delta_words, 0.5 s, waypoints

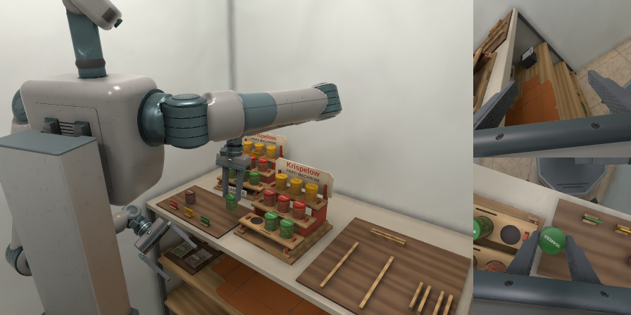R -34 600 1066, -7 99 -12, -84 1 54, 47. L -216 760 891, 77 44 -47, -64 50 -58, 128. Base. Camera 1629, -1 38 92, 100 2 0

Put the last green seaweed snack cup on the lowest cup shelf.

R right 93 down 13 near 35 tipnear 1 ccw 19 tipleft 1 close 5 L right 0 cw 1 B500500500
